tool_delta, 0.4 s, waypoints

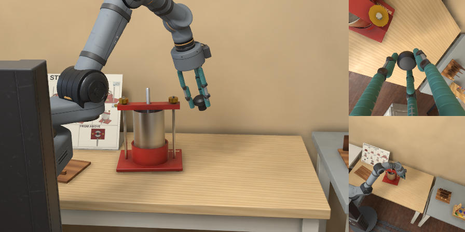R 81 475 1605, 25 95 19, 27 -26 93, 48. Base. Camera 723, 0 31 95, 100 1 0

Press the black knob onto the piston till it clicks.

R630510396527520494490
